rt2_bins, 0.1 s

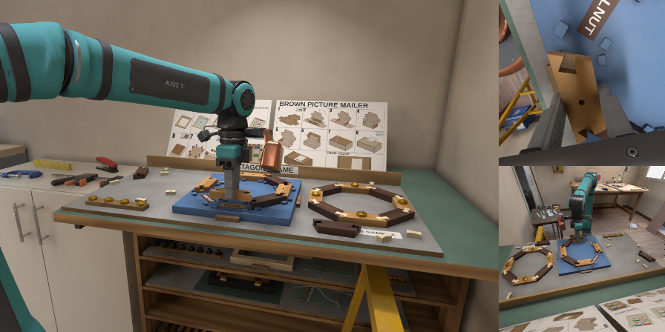R 497 -104 74, -5 -1 -100, 98 21 -5, 35. Base. Camera -138 -461 338, 87 42 -26, 44 -90 1

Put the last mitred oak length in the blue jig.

0 128 128 126 128 128 128 255 128 128 128
